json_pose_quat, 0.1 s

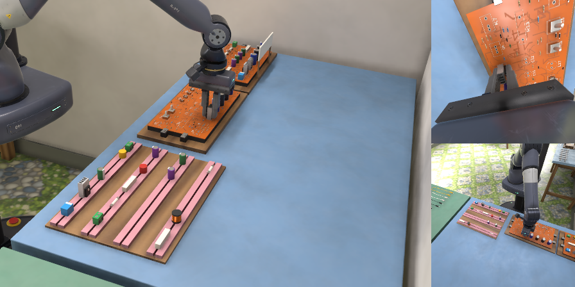R 485 337 37, 0 -1 -100, -98 -20 0, 15. Base. Camera 1107 -740 696, -41 75 -52, 85 52 6
{"arm": {"position": [0.485, 0.337, 0.037], "rotation": [0.003, 0.775, -0.632, 0.001], "gripper": 0.015}, "base": [0.000, 0.000, 0.000]}

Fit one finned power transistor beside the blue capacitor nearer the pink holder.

{"arm": {"position": [0.485, 0.337, 0.038], "rotation": [0.003, 0.776, -0.631, 0.001], "gripper": 0.028}}
